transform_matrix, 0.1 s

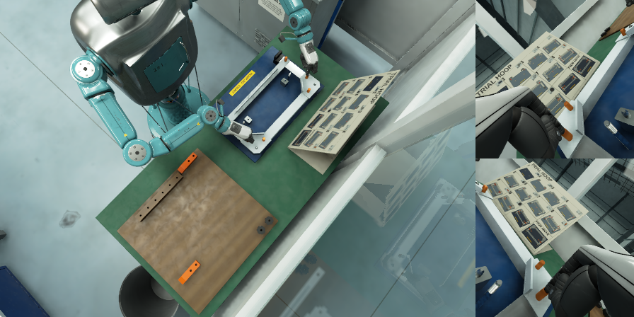R 559 9 81, 28 10 -95, 90 32 30, 0, tips 21 44 80, 17 48 125, 6 44 75. L 557 417 82, 29 -11 -95, -89 33 -30, 0, tips 21 -44 80, 17 -47 124, 6 -43 75. Base. Camera 756 -278 1201, -15 17 -97, 75 66 0
right matrix: -0.334 0.899 0.284 0.559 0.943 0.318 0.102 0.009 0.002 0.301 -0.954 0.081; gripper: 0.000; thumb: 0.021 0.044 0.080; index: 0.017 0.048 0.125; middle: 0.006 0.044 0.075
left matrix: -0.346 -0.894 0.285 0.557 -0.938 0.329 -0.107 0.417 0.002 -0.304 -0.953 0.082; gripper: 0.000; thumb: 0.021 -0.044 0.080; index: 0.017 -0.047 0.124; middle: 0.006 -0.043 0.075
base: 0.000 0.000 0.000

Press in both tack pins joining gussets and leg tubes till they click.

right matrix: -0.333 0.902 0.274 0.558 0.943 0.319 0.097 0.009 0.000 0.290 -0.957 0.075; index: 0.018 0.042 0.123
left matrix: -0.347 -0.898 0.272 0.554 -0.938 0.331 -0.103 0.418 0.002 -0.290 -0.957 0.074; thumb: 0.021 -0.045 0.081; index: 0.017 -0.046 0.123
